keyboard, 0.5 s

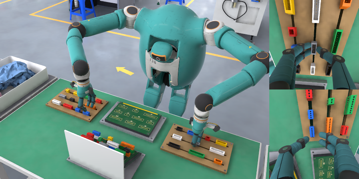R -226 817 980, 2 100 4, 45 -5 89, 26, tips 0 -22 145, 12 21 147, -12 21 147. L 287 849 780, 2 100 4, -45 4 -89, 12, tips 0 14 146, 12 -15 147, -12 -15 147. Base. Camera 880, 1 58 81, 100 -2 0

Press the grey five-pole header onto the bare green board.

L> x12 thumb 0 -14 -8 index 0 8 -4 middle 0 8 -4
